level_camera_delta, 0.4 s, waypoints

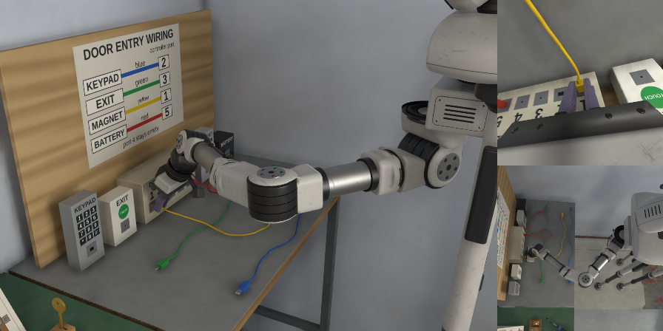R -237 643 1200, -45 87 21, -45 -1 -89, 15. Base. Camera 692, 0 40 92, 100 0 0

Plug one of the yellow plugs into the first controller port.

R501500500500500499517 B500500500
